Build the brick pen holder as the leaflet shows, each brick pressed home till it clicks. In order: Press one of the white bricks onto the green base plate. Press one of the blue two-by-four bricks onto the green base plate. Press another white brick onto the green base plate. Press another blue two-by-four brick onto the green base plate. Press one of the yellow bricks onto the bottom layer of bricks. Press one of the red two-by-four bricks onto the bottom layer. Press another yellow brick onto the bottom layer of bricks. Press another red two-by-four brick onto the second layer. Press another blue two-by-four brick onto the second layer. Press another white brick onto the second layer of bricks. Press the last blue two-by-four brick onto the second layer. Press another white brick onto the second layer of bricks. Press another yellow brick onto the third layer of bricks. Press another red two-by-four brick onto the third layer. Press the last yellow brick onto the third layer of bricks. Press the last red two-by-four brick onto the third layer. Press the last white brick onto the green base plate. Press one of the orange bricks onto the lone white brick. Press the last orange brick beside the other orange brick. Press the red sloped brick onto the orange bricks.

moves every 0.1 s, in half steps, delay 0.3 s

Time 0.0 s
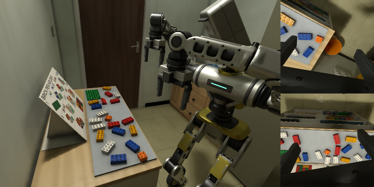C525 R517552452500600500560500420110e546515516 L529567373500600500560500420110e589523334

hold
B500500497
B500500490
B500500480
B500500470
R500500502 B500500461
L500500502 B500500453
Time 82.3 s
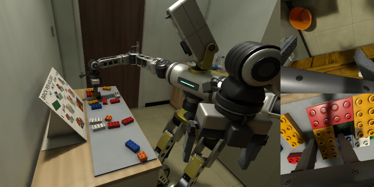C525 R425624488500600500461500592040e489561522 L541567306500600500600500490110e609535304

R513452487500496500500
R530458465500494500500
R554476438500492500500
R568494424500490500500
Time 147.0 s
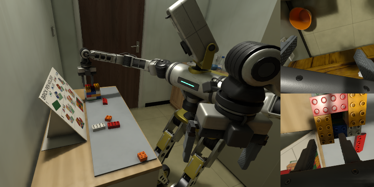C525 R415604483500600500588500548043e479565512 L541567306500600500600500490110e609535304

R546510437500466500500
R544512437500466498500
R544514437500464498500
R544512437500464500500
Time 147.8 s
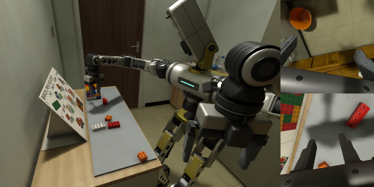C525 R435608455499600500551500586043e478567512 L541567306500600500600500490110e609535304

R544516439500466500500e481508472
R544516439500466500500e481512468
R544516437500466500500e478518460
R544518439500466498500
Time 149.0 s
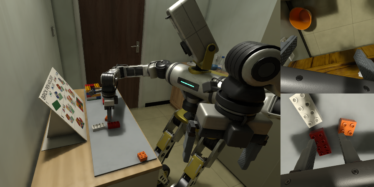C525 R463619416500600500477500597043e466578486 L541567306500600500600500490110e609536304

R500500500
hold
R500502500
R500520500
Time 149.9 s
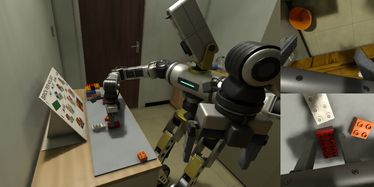C525 R466626411500600500467500594043e466582483 L541567306500600500600500490110e609536304

R498500500500500500460
R500500500500500500460
R500500500500500500460
R500500500500500500490
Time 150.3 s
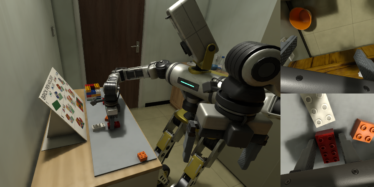C525 R466629411500600500467500594043e466583483 L541567306500600500600500490110e609536304

R500498500500500500490
R498484500500500500490
R496470504
R488458521500498498500
R476454543
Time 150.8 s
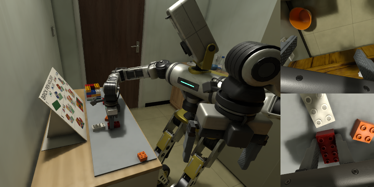C525 R466629411500600500467500594030e466583483 L541567306500600500600500490110e609536304

R464452562500498500500
R458456575
R454464581500498500500
R450468584
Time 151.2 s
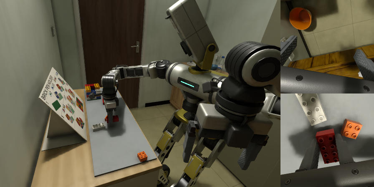C525 R463621416500600500466501594030e466579487 L541567306500600500600500490110e609536304

R451472586502498500500
R451476586502496500500
R449478586
R449480586500498500500
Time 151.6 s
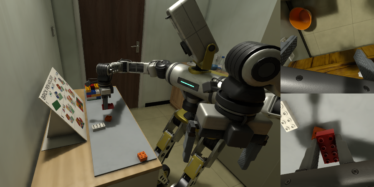C525 R454613431500600499465501594030e472572502 L541567306500600500600500490110e609536304

R449482588
R451484588500498502500
R451488588
R449490586502498500500
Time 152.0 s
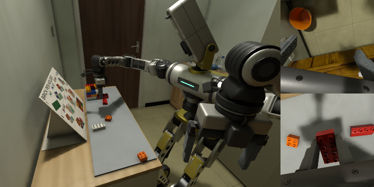C525 R442607453501600500463501593030e479566513 L541567306500600500600500490110e609536304

R450492582502498500500
R456498575
R466504560500498502500
R478510541
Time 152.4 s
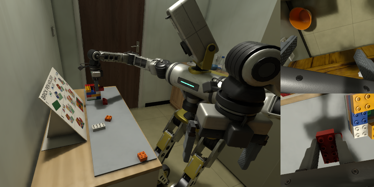C525 R431604472500600500462501592030e485563518 L541567306500600500600500490110e609536304

R490512519
R496512504
hold
R500504500
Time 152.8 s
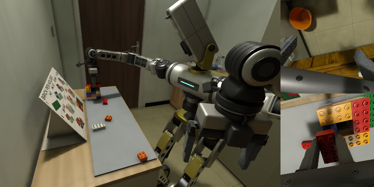C525 R423604485500600499461500592030e486562519 L541567306500600500600500490110e609536304

hold
hold
hold
hold
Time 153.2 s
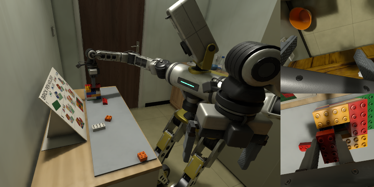C525 R422606486500600500461500592030e486562519 L541567306500600500600500490110e609536304

R500512498500498500500
R498524498
R496524500
R496518502
R498514500
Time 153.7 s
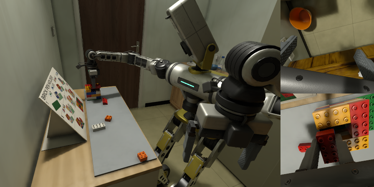C525 R422608486500600500460500592030e486562520 L541567306500600500600500490110e609536304

R500512500
R500512500
R500518500498500502500
R500526502498500504500
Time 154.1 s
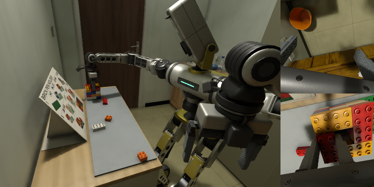C525 R422612486500600500460500592030e486562519 L541567306500600500600500490110e609536304

R500532502
R500518500502500498500
R500508500502500496500
R500504500502500496500
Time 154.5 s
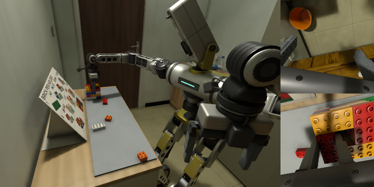C525 R422613486497600499460500592030e487562520 L542568306500600500600500490110e609536304

hold
hold
R500504502502500498510
hold
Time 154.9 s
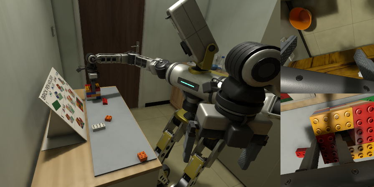C525 R422613486499600499460500592030e486562520 L541568306500600500600500490110e609536304

hold
hold
R502496500500500500503
R500484500
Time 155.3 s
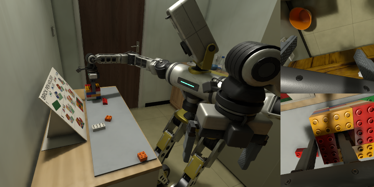C525 R422614486500600500460500592040e486562520 L541567306500600500600500490110e609536304

R500470498
R505458487
R511456471500498500500
R520474442
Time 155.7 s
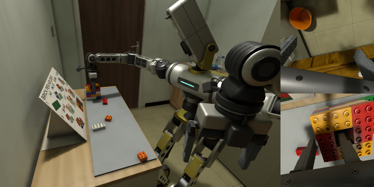C525 R422612486500600500460500592043e486562520 L541567306500600500600500490110e609536304

R529498414500498498500
R534510402500498498500e473510477
R536514402500498500500
R536516402500496500500
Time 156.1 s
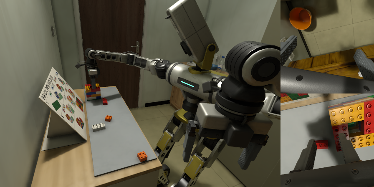C525 R424605479500600500459500591043e484563518 L541567306500600500600500490110e609536304

R534520404
R532520404500498500500
R534522404
R534522404500498500500
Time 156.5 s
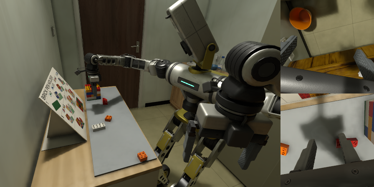C525 R433608455500600500457500590043e478566511 L541567306500600500600500490110e609535304

R534524404498496500500
R534524404498496500500
R534526406
R531528412500498500500
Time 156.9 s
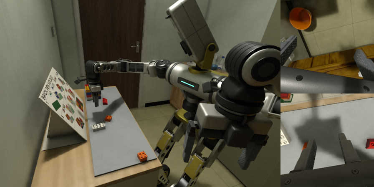C525 R440612433500600501456499590043e471572499 L541567306500600500600500490110e609535304

R526528423
R520528442500498500500
R514524460
R506516481
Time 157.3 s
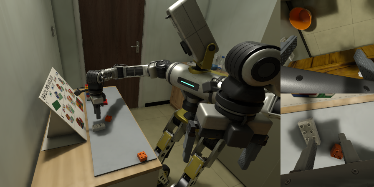C525 R447618413500600500454500589043e465578484 L541567306500600500600500490110e609535304

hold
hold
hold
R502518500
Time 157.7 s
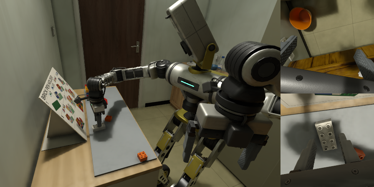C525 R450623406500600501453499588043e464581475 L541567306500600500600500490110e609535304

R502536500
R500532500
R500520500
R500510500
hold
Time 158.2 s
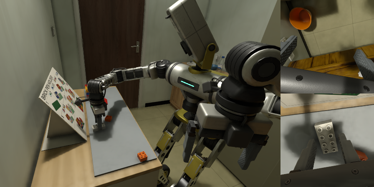C525 R450627406500600500453500588043e465583476 L541567306500600500600500490110e609535304

hold
R500500500500500500460
R500500500500500500460
R500500500500500500469
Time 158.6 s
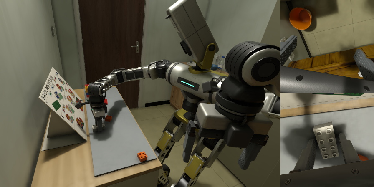C525 R450629406500600500453500588043e465584476 L541567306500600500600500490110e609535304

hold
R500496500
R498486504
R495472511
R489462529
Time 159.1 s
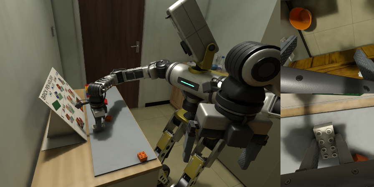C525 R450629406500600500453500588030e465584476 L541567306500600500600500490110e609535304

R481458550500502500500
R473456569
R468454580500502498500
R467454586
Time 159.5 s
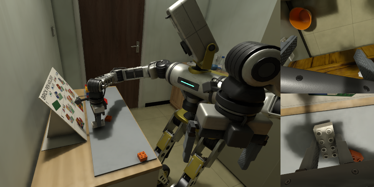C525 R449625408500600500453500588030e465581479 L541567306500600500600500490110e609535304

R467456588500502500500
R467460588
R465462590
R465464590
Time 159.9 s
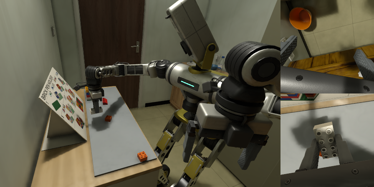C525 R443615424500600500455500589030e468575492 L541567306500600500600500490110e609535304

R465466590500502500500
R463470592
R463474592502502500500
R466478594502502500500
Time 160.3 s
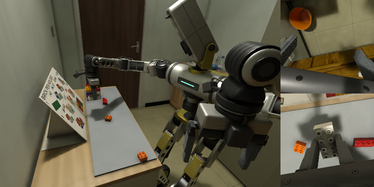C525 R436606444500600500455500589030e473569505 L541567306500600500600500490110e609535304

R464480594
R464484594500502502500
R464490594
R464498596
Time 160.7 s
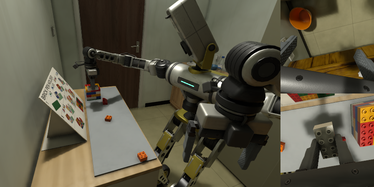C525 R428600464501600500457500590030e479565512 L541567306500600500600500490110e609535304

R462506597502502500500
R463518592
R465532586500502502500
R468552580
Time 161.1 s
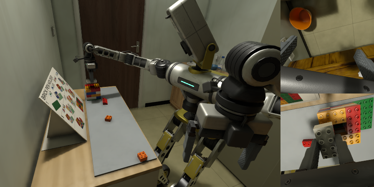C525 R419597488500600499458501591030e482563516 L541567306500600500600500490110e609535304

R473568567502502500500
R481580546502502500500
R487580528
R494566515
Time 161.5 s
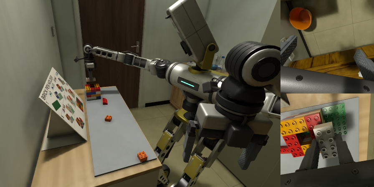C525 R411604508500600499459501591030e482563516 L541567306500600500600500490110e609535304

R499550506
R500532500
R500516500500502500500
R500506500
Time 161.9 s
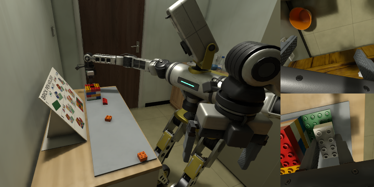C525 R408620515500600500460500592030e481567514 L541567306500600500600500490110e609535304

R500504498
R500502498
hold
hold
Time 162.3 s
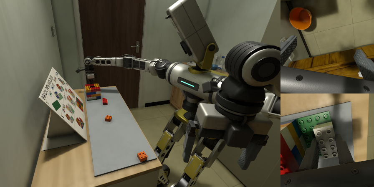C525 R408625516500600500461500592030e481568514 L541567306500600500600500490110e609535304

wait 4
R502504500
R502506500
R500508500
R500508500
R500512500
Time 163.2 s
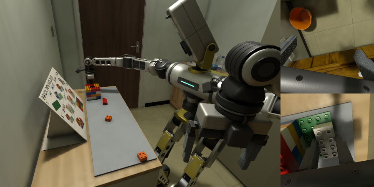C525 R408625515500600500461500592030e481568514 L541567306500600500600500490110e609535304

R500518500
R500526500
R500532500
R500520500
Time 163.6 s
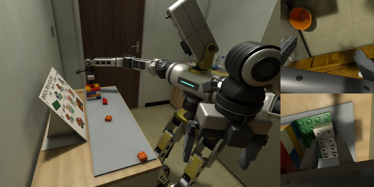C525 R409627515500600500461500592030e481568514 L541567306500600500600500490110e609535304

R500506500
R500502500
hold
hold
